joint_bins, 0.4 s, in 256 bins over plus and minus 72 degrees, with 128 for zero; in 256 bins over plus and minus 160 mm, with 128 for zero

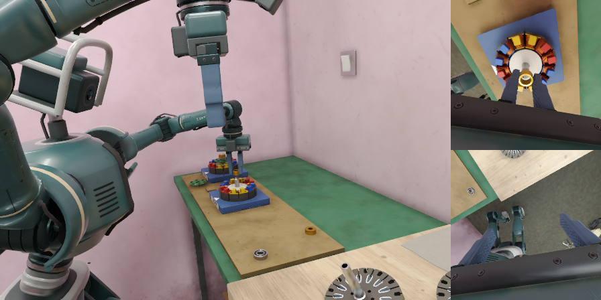R joints -15 144 42 77 -40 111 -155, 385 -298 410, 0 0 -100, 0 -100 0, 110. L joints 97 69 -84 103 -84 102 109, 430 361 125, 0 0 -100, 96 -27 0, 23. Torso joints 326. Base. Camera 389 -768 465, 1 97 -23, 99 -3 -10

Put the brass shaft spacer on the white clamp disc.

128 128 128 128 128 128 128 255 126 129 127 129 127 126 128 1 128 128 128 128
